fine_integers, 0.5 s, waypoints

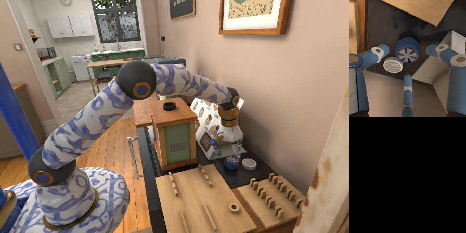R 652 41 68, 13 1 -99, 14 99 3, 72, tips 0 -44 147, 38 22 147, -38 22 146. Base. Camera 302 -470 539, 21 87 -44, 96 -27 -6
65242,4094,6809,2116,30024,273,7210,0,-4434,14693,3790,2223,14670,-3794,2202,14645,0,0,0

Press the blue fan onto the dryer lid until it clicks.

65757,4244,3338,2214,31248,61,5666,0,-3494,14697,3069,1793,14676,-3180,1855,14650,-2,-11,-1
